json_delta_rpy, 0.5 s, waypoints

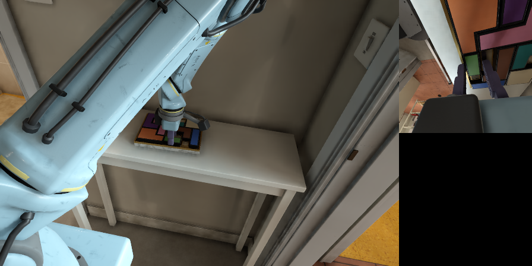R 484 -108 891, 0 0 -100, 100 6 0, 29. Camera -17 -231 1351, 77 7 -64, 16 -98 9

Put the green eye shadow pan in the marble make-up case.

{"arm": {"position": {"x": 3.1, "y": 0.7, "z": 80.5}, "rotation": {"roll": -0.1, "pitch": -0.1, "yaw": -8.7}, "grip": 1.00}}
